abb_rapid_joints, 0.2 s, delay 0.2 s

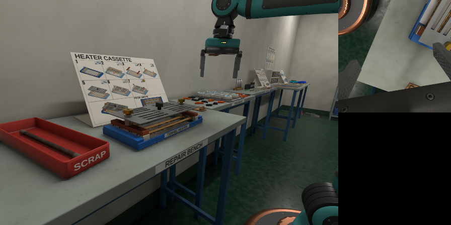R joints -38 -18 107 0 91 64, 378 252 203, 0 1 -100, 44 90 1, 110. Camera -136 673 217, 89 -39 -25, -40 -92 3
MoveAbsJ [-38.4,-18.3,107.0,0.1,91.0,64.2], vmax, fine, tool0;
g_MoveTo 109.7;

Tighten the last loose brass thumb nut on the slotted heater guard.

MoveAbsJ [-38.3,-19.9,108.1,0.1,91.7,64.1], vmax, fine, tool0;
